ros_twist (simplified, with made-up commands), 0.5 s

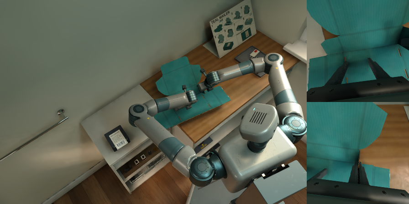R 647 -115 46, 38 0 -93, 1 -100 0, 2. L 599 59 18, 36 0 -93, 0 -100 0, 80. Base. Camera -187 477 1455, 53 -15 -84, -39 -92 -9

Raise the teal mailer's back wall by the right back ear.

right_twist: {linear: {x: -0.038, y: 0.001, z: -0.037}, angular: {x: 0.01, y: -0.40, z: 0.00}}
right_gripper: {position: 0.001}
left_twist: {linear: {x: 0.000, y: 0.000, z: 0.000}, angular: {x: 0.00, y: 0.00, z: 0.00}}
left_gripper: {position: 0.080}
cmd_vel: {linear: {x: 0.000, y: 0.000}, angular: {z: 0.000}}
